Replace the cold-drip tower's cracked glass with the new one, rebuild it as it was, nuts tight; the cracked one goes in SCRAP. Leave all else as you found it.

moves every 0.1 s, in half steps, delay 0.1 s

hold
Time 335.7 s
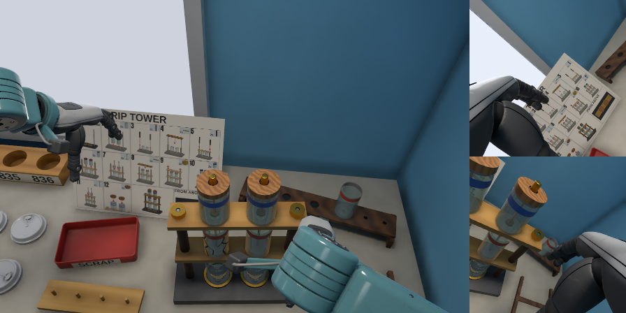C547 R528638320500600500540500592096t515488623i523605624m506606625e577606257 L436627370500600500460500408096t515512623i523394624m506394625e362613338

hold
Li501500500
Li502500500m501500500
Li502500500m502500500
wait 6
Ri501500500
Ri502500500m501500500
Rm502500500
Rm502500500
hold
Ri501500500
hold
Ri500498501
R507492495t500503501i500497501m500499500
R518480490500498500500t500510503i500492502m500495501
R525470487t500504501i500498501m500495500
R529468486500498500500t500516503i500491501m500490500
R529466486500498500500t500500499i500499499m500500499
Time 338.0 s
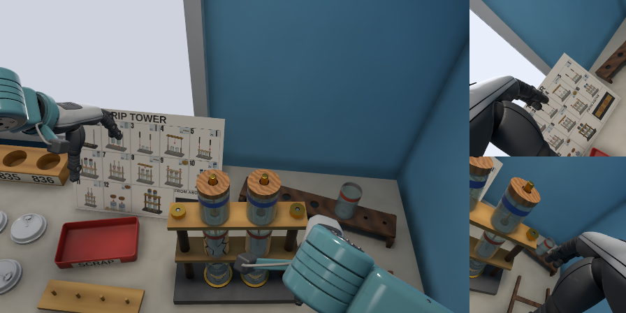C547 R531634318500600500539500592092t515494625i524600626m506602626e579605254 L436627370500600500460500408096t515512623i523394624m506394625e362613338

R527466486t500503500i500499500m500498500
R527468486500498500500t500516500i500494501m500491500
R527468486t500499499i500499499m500497500
R528468484500498500500t500497499i500499499m500497500
R528468484500498500500t500496499i500503499m500497500
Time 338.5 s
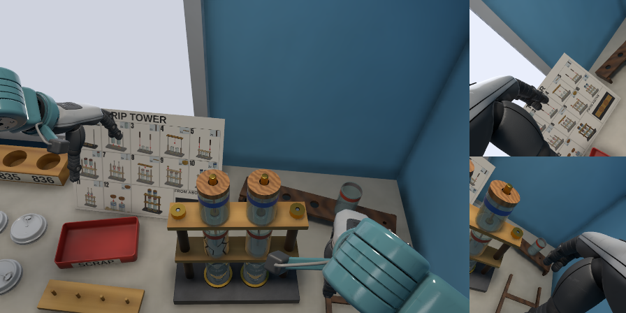C547 R538625315500600500538500593071t515507626i524593627m506593625e581602246 L436627370500600500460500408096t515512623i523394624m506394625e362613338

R527470486500498500500t501515500i500495501m500489499
R523472488500498500500t500500499i500497500m500499500
R516480492t500510500i500492500m500495500
Rt499492499i500501499m500505500
hold
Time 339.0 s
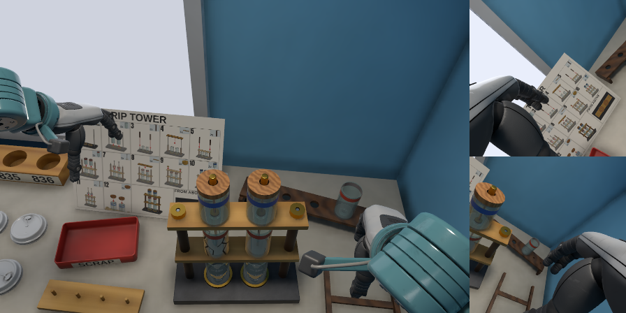C547 R545618311500600500536500593068t515507625i524590626m506589625e583601241 L436627370500600500460500408096t515512623i523394624m506394625e362613338

hold
hold
B502501505
B509504519
B516509537
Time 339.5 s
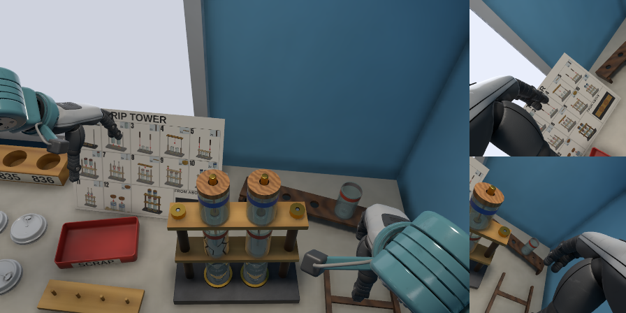C547 R545618312500600500536500593075t515502624i524592625m506592625e583601242 L436627370500600500460500408096t515512623i523394624m506394625e362613338

B523513551
B526515559
B527515561
B525513556
B520510545
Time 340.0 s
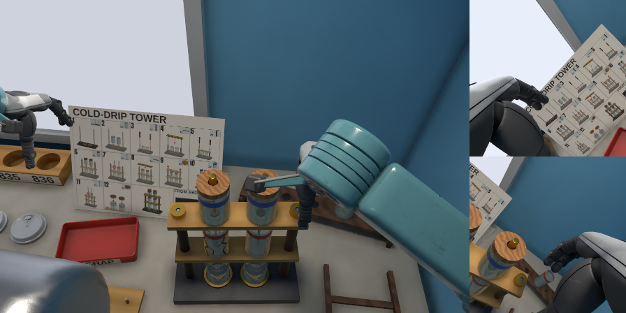C547 R526618343500600500517500598076t515502624i524592625m506592625e577601281 L408627379500600500478500402096t515512623i523394624m506394625e342613333

B513507530
B505503513
hold
hold
hold
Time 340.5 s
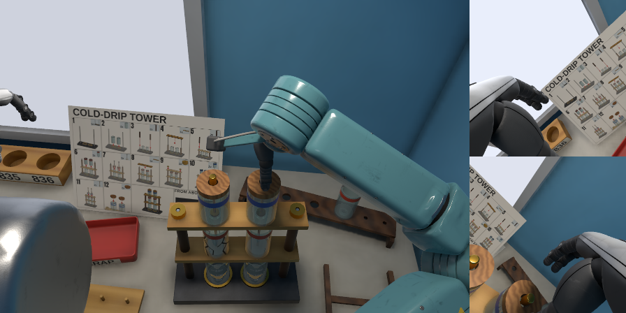C547 R514618356500600500508500600076t515502624i524592625m506592625e571600300 L393627382500600500488500401096t515512623i523394624m506394625e332613329

hold
hold
hold
hold
R500500500
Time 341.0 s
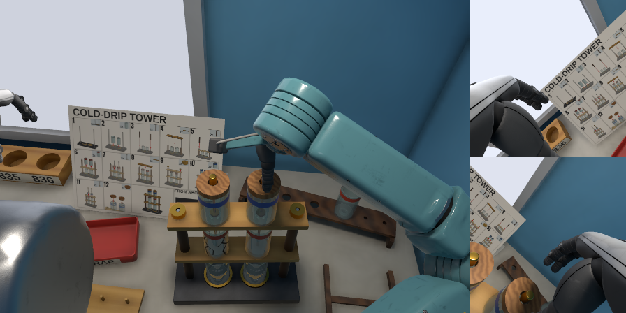C547 R515618356500600500508500600076t515502624i524592625m506592625e571601300 L394627381500600500488500401096t515512623i523394624m506394625e332613329

hold
hold
L508500502500506500500t500498501i500503501m500501500
L516498505500510500500t500488503i500509503m500506501
L520498507500512500500t500496501i501504501m500505500
L518498507500514500500t500491502i500506501m500505500
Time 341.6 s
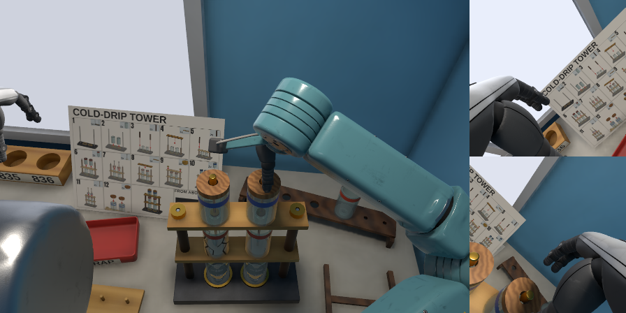C547 R515618356500600500508500600076t515502624i524592625m506592625e571601300 L396626382500600500483500401093t515506625i523399626m506397626e333613330

L518498505500514500500t500476503i500512502m500511501
L518498505500514500500t500498500i500498499m500503500
L518498507500512500500t500505498i501492497m500503499
L520498507500512500500i501492497m500502499
L520498505500514500500t500504498i501500497
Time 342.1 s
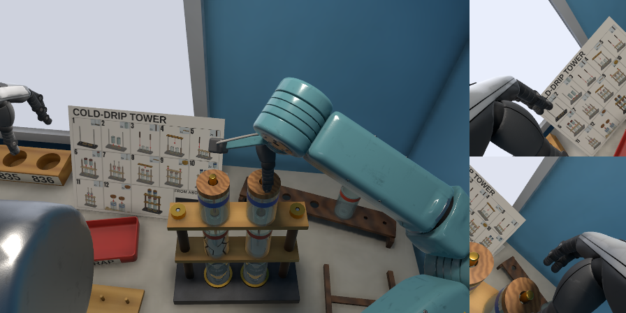C547 R515618356500600500508500600076t515502624i524592625m506592625e571601300 L401626384500600500471500404080t515500626i523406628m506404625e336613333

L518498505500514500500t500498499m500505500
L518498507500512500500t500496500
L518500507500512500500t500495500i500500499m500505500
L518500507500514500500t500495500i500505500m501504500
L520498505500514500500t500495500i500506500m501505500
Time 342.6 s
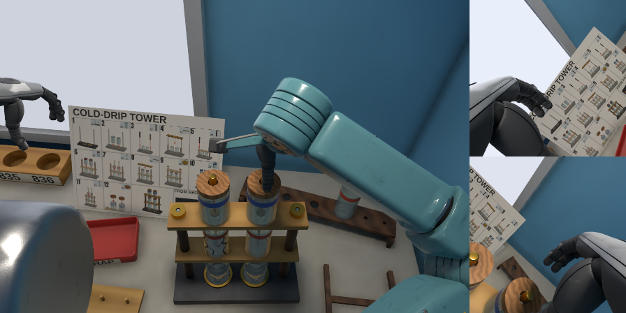C547 R515618356500600500508500600076t515502624i524592625m506592625e571601300 L406626385500600500460500408073t515498624i524409625m506411625e339613335

L520498505500512498500t500495500i500505500m500504500
L518498505500512498500t500495500i500505500m500505500
L518498505500514500500t500495500i500505500m500504500
L518498507502514500500t500496500i500505500m500505500
L518498507502512500500t500496500i500505500m500504500
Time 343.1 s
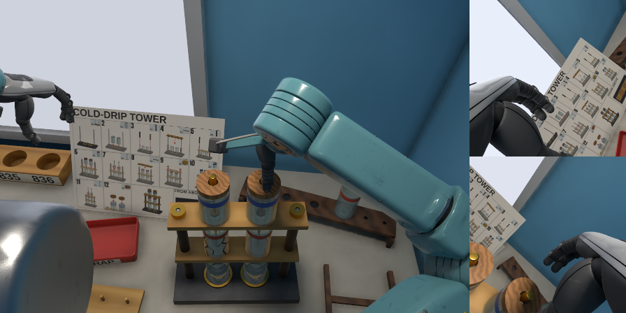C547 R515618356500600500508500600076t515502624i524592625m506592625e571601300 L411625387500600500449500414058t515491624i524418625m507418625e342614338

L518498507500512500500t500496500i500505500m500505500
L520498505500514500500t500496500i500505500m500504500
L520498505500514500500t500496500i500505500m500505500
L518498505500512500500t500496500i500504500m500504500
L516498507500512500500t500496500i500503500m500503500
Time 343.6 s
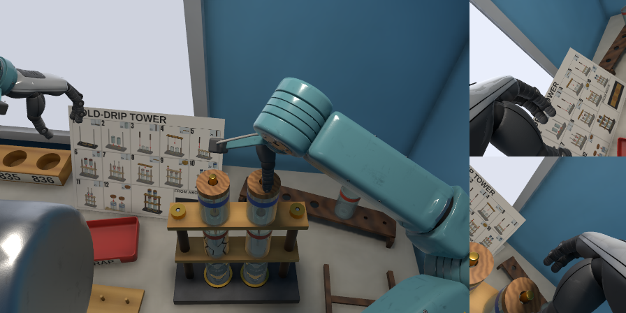C547 R515618356500600500508500600076t515502624i524592625m506592625e571601300 L416625389500600500439500421045t515485624i524425625m506425625e346614340

L510500504500508500500t500496500
Lt500494499i499503499m500503499
L500500500t501484497i499508499m500508498
Lt500499500i500499500m500500501
R500504500 Li500497501m500497501
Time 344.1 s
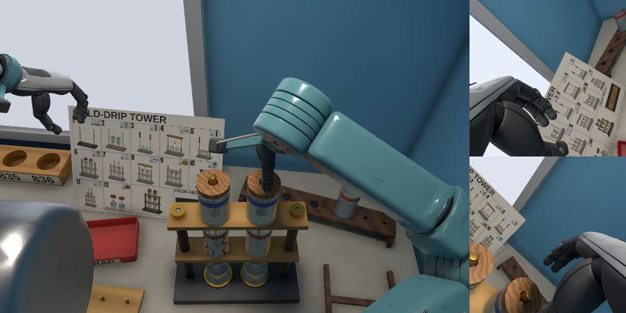C547 R515618356500600500508500600076t515502624i524592625m506592625e571601300 L418624389500600500435500424027t516473623i523432625m506431624e348614342

R498526502
R496550504t501502500i500497500m500497500 Li500499500
R498566504t501507500i500496500 Lt500501500
R500568502t500503500i500497500
R500560500t500501500i500493500m500494500
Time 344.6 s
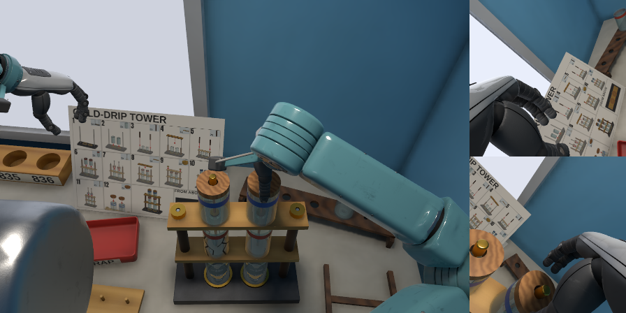C547 R514629357500600500508500600070t515505624i524589625m506590625e572605299 L418624389500600500435500424037t515479624i523428625m506427625e348614342

R500548500i500489500m500489500
R500526500i500487500m500488500
Ri500489500m500488500
Rt500508500i499500500m500501500
R500500500t501517500i500499500m500500499
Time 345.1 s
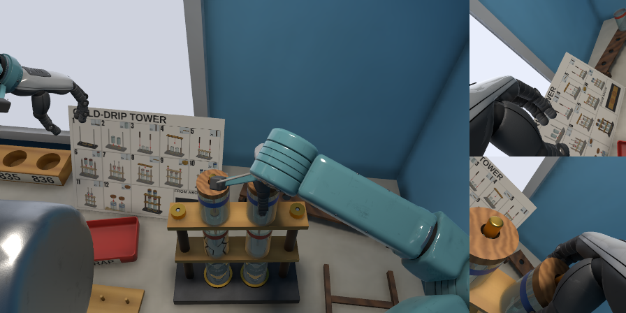C547 R514637357500600500508500600056t515505624i524575625m506576625e574609297 L418624389500600500435500424037t515479624i523428625m506427625e348614342

R500498500t501526498i499496499m500497498
R500490502i500493499m500494498
R500480502t502525496i499487498m500489498
R500464502i499485498m500488498
R502454504
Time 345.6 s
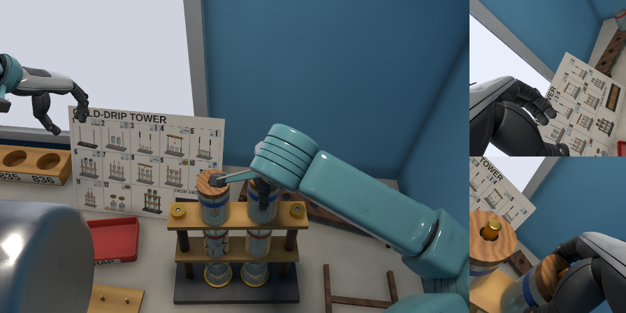C547 R514634356500600499508501600051t515512624i524577625m506578625e573608297 L418624389500600500435500424037t515479624i523428625m506427625e348614342

R515464517500502500500
R528478535500504500500
R546490554502506500500
R559502565502506500500e502500496
R561528567500506500500
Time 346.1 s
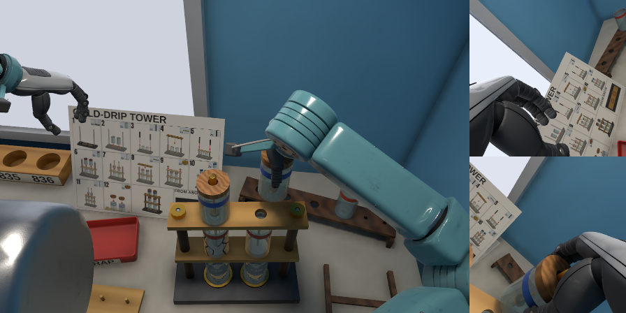C547 R522628365500600500511500599050t515512624i524577626m506577625e573606299 L418624389500600500435500424037t515479624i523428625m506427625e348614342

R559550565500506500500
R553568560500506500500
R548576554502506500500
R544580550
R544582550502504500500
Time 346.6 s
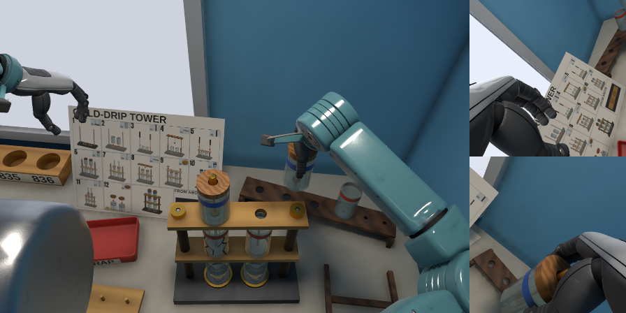C547 R536643381499600499516501599050t515512624i524577626m506577625e573612298 L418624389500600500435500424037t515479624i523428625m506427625e348614342

R544582550500506500500
R544582550500506500500
R544582552502506498500
R544582552502504498500e483524523
R544582550502504500500
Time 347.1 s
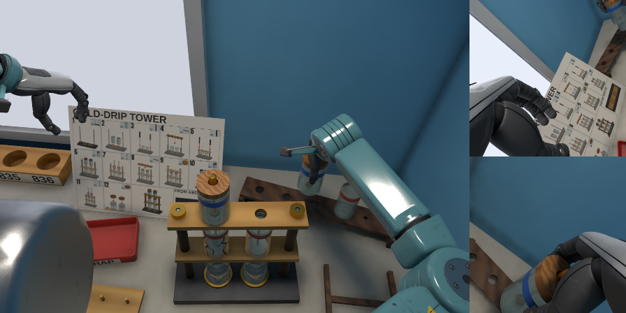C547 R548665395500600500521500598050t515512624i524577626m506577625e570620302 L418624389500600500435500424037t515479624i523428625m506427625e348614342

R542580548502506500500
R534578541
R525574531500504500500
R515560517
R504544508
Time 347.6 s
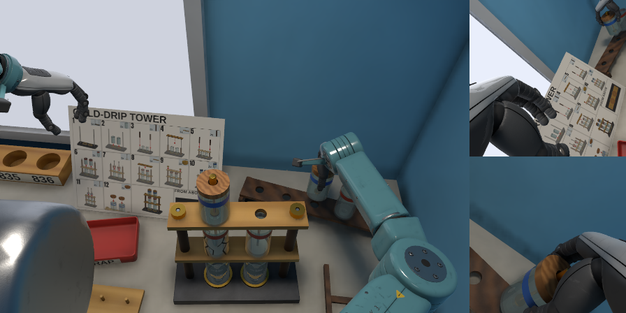C547 R558685405500600499524501597050t515512624i524577626m506577625e563628310 L418624389500600500435500424037t515479624i523428625m506427625e348614342

R500522502
hold
hold
R498504496504500498500
R498510492508500498500
